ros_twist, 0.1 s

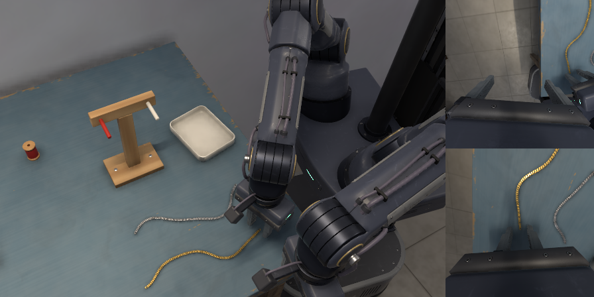R 386 215 28, 0 0 -100, 50 -87 0, 31. L 396 412 140, 0 0 -100, 0 -100 0, 110. Camera 634 637 905, -21 -58 -79, -95 30 4

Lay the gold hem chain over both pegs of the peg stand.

right_twist: {linear: {x: 0.002, y: 0.003, z: -0.007}, angular: {x: 0.01, y: 0.02, z: 0.08}}
right_gripper: {position: 0.031}
left_twist: {linear: {x: 0.000, y: 0.000, z: 0.000}, angular: {x: 0.00, y: 0.00, z: 0.00}}
left_gripper: {position: 0.110}
